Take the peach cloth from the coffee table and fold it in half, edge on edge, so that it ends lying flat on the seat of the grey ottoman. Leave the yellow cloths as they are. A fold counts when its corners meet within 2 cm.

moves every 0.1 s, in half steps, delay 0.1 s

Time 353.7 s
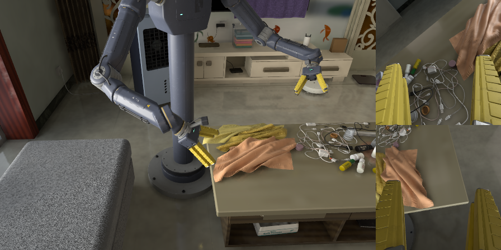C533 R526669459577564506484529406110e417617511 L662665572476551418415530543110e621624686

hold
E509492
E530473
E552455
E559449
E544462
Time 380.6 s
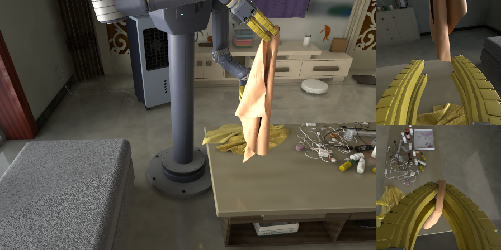C533 R571565480576564491489500401000e441541480 L579664546495514401400500505044e555654686

R501500503500462500500
R501500503500464500500e520554498
R503498503500470500500e538598501
R501502503500478500500e552620508
R500502500500482500500e559614514
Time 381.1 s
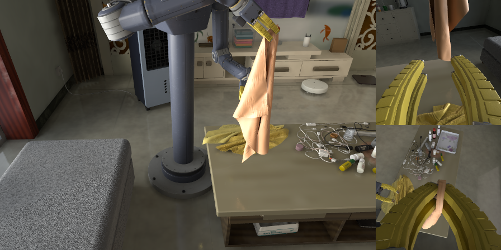C533 R571565481575564516520500402000e445554480 L579664546495514401400500505044e555654686

R498502499500484500500e565600519
R500502500500480500500e582594527
R500502500497474501500e602588536
R500504500497476501500e590560532
R502502501499488502500e549526517
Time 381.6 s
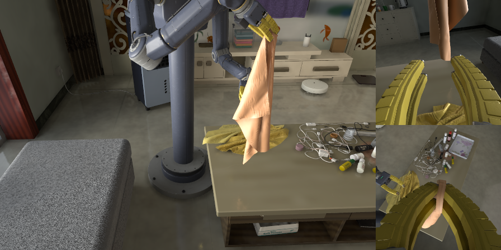C533 R571565481571564531540500408000e465581487 L579664546495514401400500505044e554654686

hold
hold
hold
R500500500
hold
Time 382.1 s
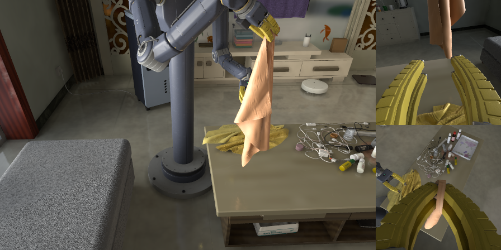C533 R571565481569564533543500410000e471584489 L579664546495514401400500505044e555654686

hold
hold
hold
hold
hold
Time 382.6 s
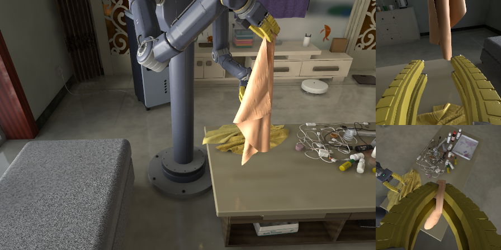C533 R571565481569564533543500410000e471584489 L579664546495514401400500505044e555654686

hold
hold
hold
hold
hold
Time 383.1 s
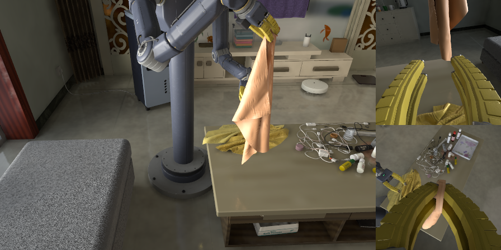C533 R571565481569564533543500409000e471584489 L579664546495514401400500505044e555654686

hold
hold
hold
hold
hold
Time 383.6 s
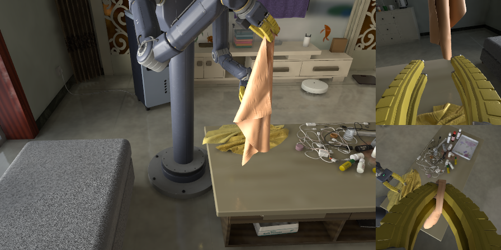C533 R571565481569564533543500410000e471584489 L579664546495514401400500505044e555654686

hold
hold
hold
hold
hold
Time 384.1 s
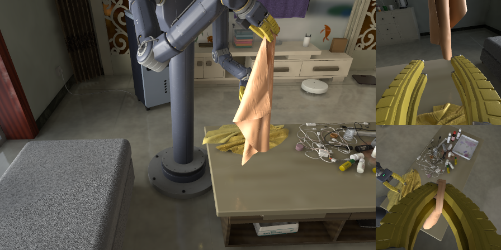C533 R571565481569564533543500410000e471584489 L579664546495514401400500505044e555654686

hold
hold
hold
hold
hold
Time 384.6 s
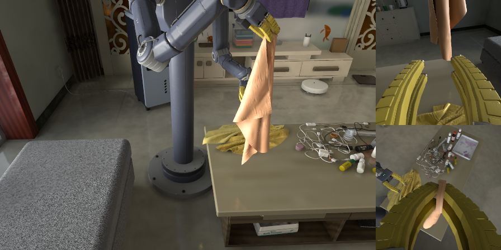C533 R571565481569564533543500410000e471584489 L579664546495514401400500505044e555654686

hold
hold
hold
hold
hold
